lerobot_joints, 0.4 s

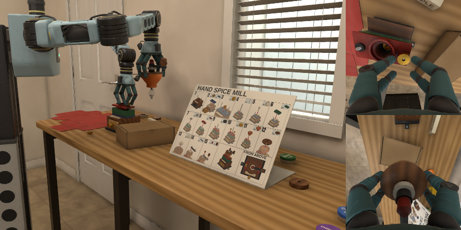R joints 92 40 -80 96 -87 101 -146, 490 -158 301, 0 0 -100, 92 39 0, 76, tips 18 -45 131, 19 47 131, -19 47 131, -19 -45 131. L joints 104 21 -119 103 -77 63 20, 411 38 153, -7 -4 -100, 58 -82 0, 30, tips 19 23 131, 19 -23 131, -19 -23 131, -19 23 131. Torso joints 822. Base. Camera 158 -1412 406, 32 92 -21, 95 -32 1
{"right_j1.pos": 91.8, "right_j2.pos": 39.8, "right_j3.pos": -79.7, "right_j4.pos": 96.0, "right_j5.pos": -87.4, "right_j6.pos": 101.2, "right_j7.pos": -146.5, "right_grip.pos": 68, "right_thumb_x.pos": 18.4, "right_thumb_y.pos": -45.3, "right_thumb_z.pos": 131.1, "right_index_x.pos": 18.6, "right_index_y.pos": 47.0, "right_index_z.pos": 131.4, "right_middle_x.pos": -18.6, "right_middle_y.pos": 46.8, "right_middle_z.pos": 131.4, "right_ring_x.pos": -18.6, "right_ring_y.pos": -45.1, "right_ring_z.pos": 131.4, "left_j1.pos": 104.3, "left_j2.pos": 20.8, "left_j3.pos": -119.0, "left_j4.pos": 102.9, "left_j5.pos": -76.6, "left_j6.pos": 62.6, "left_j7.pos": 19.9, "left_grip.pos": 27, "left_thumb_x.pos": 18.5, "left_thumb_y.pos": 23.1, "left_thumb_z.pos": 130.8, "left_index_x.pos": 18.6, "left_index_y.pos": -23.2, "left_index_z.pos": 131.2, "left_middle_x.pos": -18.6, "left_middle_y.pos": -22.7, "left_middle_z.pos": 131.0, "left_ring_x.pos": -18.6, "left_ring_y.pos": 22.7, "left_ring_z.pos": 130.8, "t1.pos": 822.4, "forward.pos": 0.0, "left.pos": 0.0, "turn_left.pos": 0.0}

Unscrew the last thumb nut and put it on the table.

{"right_j1.pos": 92.0, "right_j2.pos": 39.8, "right_j3.pos": -79.5, "right_j4.pos": 96.0, "right_j5.pos": -87.3, "right_j6.pos": 101.4, "right_j7.pos": -146.4, "right_grip.pos": 55, "right_thumb_x.pos": 17.7, "right_thumb_y.pos": -16.7, "right_thumb_z.pos": 128.0, "right_index_x.pos": 22.6, "right_index_y.pos": 3.0, "right_index_z.pos": 122.4, "right_middle_x.pos": -14.6, "right_middle_y.pos": 3.8, "right_middle_z.pos": 122.4, "right_ring_x.pos": -14.6, "right_ring_y.pos": -5.1, "right_ring_z.pos": 122.4, "left_j1.pos": 102.5, "left_j2.pos": 21.9, "left_j3.pos": -117.1, "left_j4.pos": 103.0, "left_j5.pos": -79.4, "left_j6.pos": 69.2, "left_j7.pos": -45.1, "left_grip.pos": 27, "left_thumb_x.pos": 18.5, "left_thumb_y.pos": 23.2, "left_thumb_z.pos": 130.7, "left_index_x.pos": 18.6, "left_index_y.pos": -23.4, "left_index_z.pos": 131.2, "left_middle_x.pos": -18.6, "left_middle_y.pos": -23.0, "left_middle_z.pos": 130.6, "left_ring_x.pos": -18.6, "left_ring_y.pos": 22.9, "left_ring_z.pos": 130.5, "t1.pos": 821.9, "forward.pos": 0.1, "left.pos": 0.2, "turn_left.pos": 0.0}
